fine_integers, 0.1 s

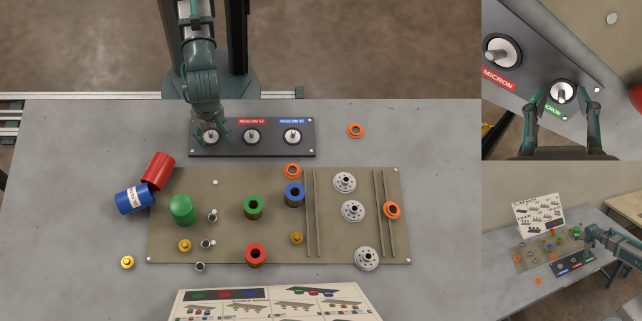R 561 64 27, 0 0 -100, 64 -77 0, 53. Base. Camera 1167 167 1167, -42 -2 -91, 0 100 -2
56059,6391,2707,29516,10710,12,5349,0,0,0

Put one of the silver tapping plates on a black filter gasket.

57272,8019,5389,29513,10707,17,3412,-1,-5,0
